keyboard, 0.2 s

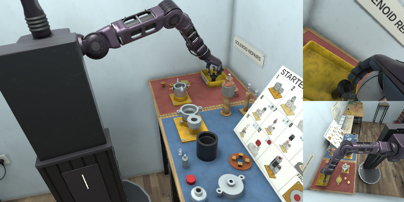R 269 580 1066, 0 100 0, 100 0 -9, 26, tips 13 20 104, 20 59 105, 5 58 105, -8 34 52, -18 33 46. Base. Camera 645, -6 56 83, 99 11 0

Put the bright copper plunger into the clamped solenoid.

> r1 x1 ring 0 0 1
